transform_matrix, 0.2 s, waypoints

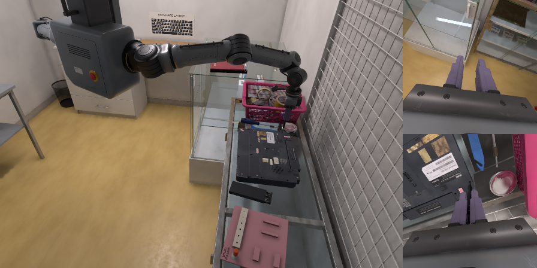R 450 -725 1081, 0 0 -100, 98 20 0, 9. L 477 258 1164, 43 -61 -67, -82 -57 0, 26. Base. Camera -663 -917 1758, 68 42 -60, 53 -84 2
right matrix: -0.197 0.980 -0.001 0.450 0.980 0.197 0.003 -0.725 0.003 0.000 -1.000 1.081; gripper: 0.009
left matrix: 0.381 -0.820 0.427 0.477 -0.547 -0.572 -0.611 0.258 0.745 -0.001 -0.667 1.164; gripper: 0.026
base: 0.000 0.000 0.000

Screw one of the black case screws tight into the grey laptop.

right matrix: -0.200 0.980 0.000 0.450 0.980 0.200 0.003 -0.724 0.003 0.000 -1.000 1.079; gripper: 0.000
left matrix: 0.381 -0.820 0.427 0.477 -0.548 -0.572 -0.611 0.259 0.745 -0.001 -0.667 1.164
